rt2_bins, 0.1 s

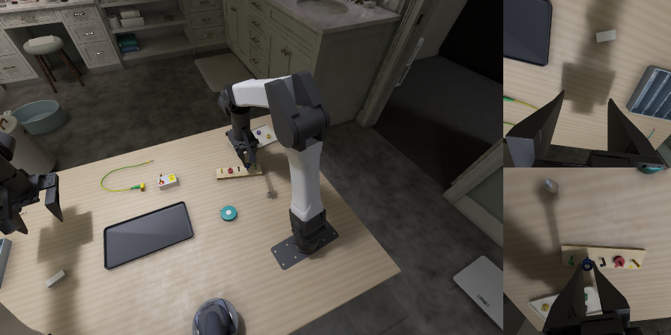R 366 -278 51, -1 0 -100, 11 99 0, 19. L 398 294 105, -3 2 -100, 4 100 2, 75. Camera -93 -38 641, 56 -32 -76, -49 -87 0

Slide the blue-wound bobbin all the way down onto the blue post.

0 128 128 126 128 128 128 207 128 128 128 128 128 128 0
